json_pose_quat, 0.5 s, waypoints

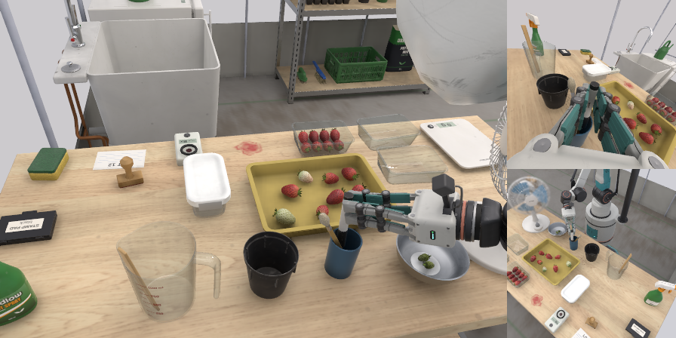R 493 92 164, 60 73 -32, 78 -63 0, 16. Camera 56 391 655, 75 -18 -64, -20 -98 4
{"arm": {"position": [0.493, 0.092, 0.164], "rotation": [0.250, -0.734, -0.349, -0.526], "gripper": 0.016}}

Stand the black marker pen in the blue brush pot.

{"arm": {"position": [0.491, 0.090, 0.124], "rotation": [0.250, -0.734, -0.358, -0.520], "gripper": 0.007}}
